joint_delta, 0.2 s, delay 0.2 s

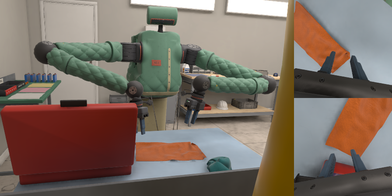R joints 92 60 -112 127 -110 63 125, 621 -244 97, 16 12 -98, 79 58 20, 41. L joints 68 41 -82 125 74 -81 -74, 593 35 128, 1 -22 -97, -41 89 -21, 41. Torso joints 756. Base. Camera 1623 -450 504, -95 23 -22, 22 97 4

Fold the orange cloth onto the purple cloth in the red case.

R504490500472544499400500 L502465497493486463695500 T501 B500500500
